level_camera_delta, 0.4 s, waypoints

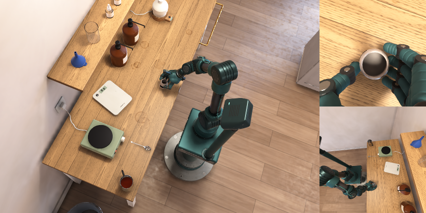R 164 1742 930, -53 85 0, 0 0 100, 42, tips 0 -29 143, 35 24 146, 12 31 147, -12 31 146, -35 24 146. Camera 1797, 7 92 40, 100 -7 0

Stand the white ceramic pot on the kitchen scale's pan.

R494464498500500500485t500512497i500497500m500488498r500491499l500497500
